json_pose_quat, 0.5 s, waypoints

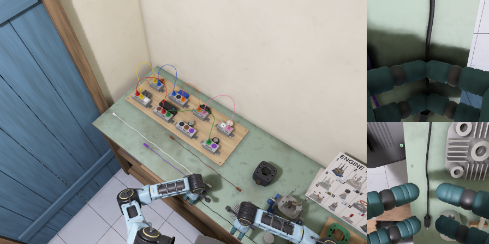R 324 -73 93, -2 -7 -100, 97 -25 0, 13, tips 19 -15 109, 19 15 109, -19 15 109, -19 -14 109. L 399 193 -6, 2 6 -100, -96 28 0, 0, tips 19 4 110, 19 -7 110, -19 -5 110, -19 5 110. Base. Camera 6 34 1408, 47 23 -85, 39 -92 -3
{"right": {"position": [0.324, -0.073, 0.093], "rotation": [0.021, 0.791, 0.610, -0.028], "gripper": 0.013, "thumb": [0.019, -0.015, 0.109], "index": [0.019, 0.015, 0.109], "middle": [-0.019, 0.015, 0.109], "ring": [-0.019, -0.014, 0.109]}, "left": {"position": [0.399, 0.193, -0.006], "rotation": [0.025, -0.599, 0.800, 0.020], "gripper": 0.000, "thumb": [0.019, 0.004, 0.110], "index": [0.019, -0.007, 0.110], "middle": [-0.019, -0.005, 0.110], "ring": [-0.019, 0.005, 0.110]}, "base": [0.000, 0.000, 0.000]}

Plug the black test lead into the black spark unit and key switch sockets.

{"right": {"position": [0.342, -0.011, 0.068], "rotation": [0.020, 0.791, 0.611, -0.025], "gripper": 0.014, "ring": [-0.019, -0.015, 0.109]}, "left": {"position": [0.407, 0.223, 0.014], "rotation": [0.026, -0.599, 0.800, 0.022], "thumb": [0.019, -0.014, 0.089], "index": [0.019, 0.019, 0.077], "middle": [-0.019, 0.020, 0.077], "ring": [-0.019, -0.020, 0.077]}, "base": [0.000, -0.001, 0.000]}
